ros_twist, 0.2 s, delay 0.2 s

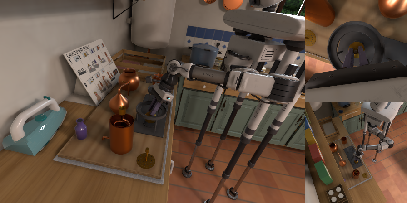R 712 27 87, 38 -2 -93, -5 -100 0, 15. Base. Camera 1006 590 524, -39 -76 -52, -91 39 11

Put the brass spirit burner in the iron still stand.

twist: {linear: {x: 0.002, y: 0.004, z: -0.035}, angular: {x: 0.00, y: 0.00, z: 0.00}}
gripper: {position: 0.000}
cmd_vel: {linear: {x: 0.000, y: 0.000}, angular: {z: 0.00}}
